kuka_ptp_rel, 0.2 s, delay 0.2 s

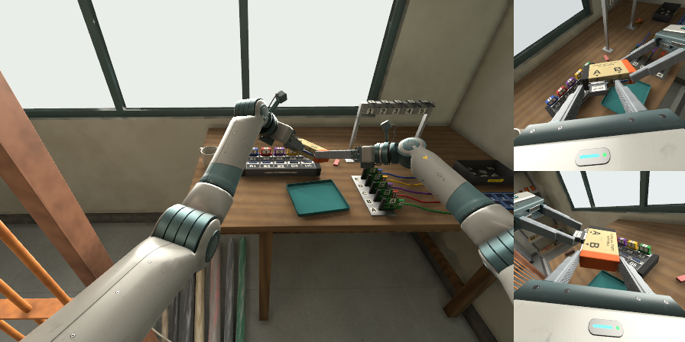R joints 54 45 -40 62 -63 52 -40, 839 -343 188, 60 73 -33, 61 -68 -40, 90. L joints 66 -22 -16 47 23 -67 157, 862 -225 230, 50 -57 -66, -77 -64 -4, 75. Torso joints 715. Camera 144 -15 655, 80 -10 -59, -13 -99 0

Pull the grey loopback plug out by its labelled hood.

R: GRIP(79.4)
L: PTP_REL {A1 0.13, A2 0.01, A3 -0.07, A4 -0.32, A5 0.15, A6 0.21, A7 -0.05}
